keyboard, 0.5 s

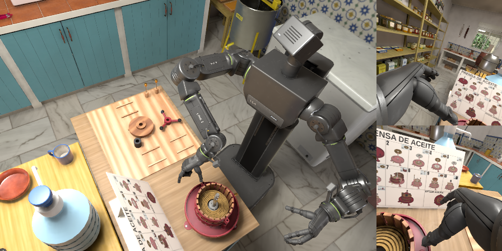R 70 977 428, 5 91 -41, -100 2 -6, 53, tips 13 -6 104, 13 84 105, 5 36 63, -8 34 55, -17 33 50. L 366 813 224, -85 49 20, 29 12 95, 81, tips 13 10 103, 18 -89 104, 3 -89 105, -11 -90 102, -24 -88 86. Base. Camera 1960, 5 81 58, 100 -6 0

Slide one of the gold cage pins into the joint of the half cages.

R> a37 r13 w91 x32 thumb 0 15 0 index 0 -16 0
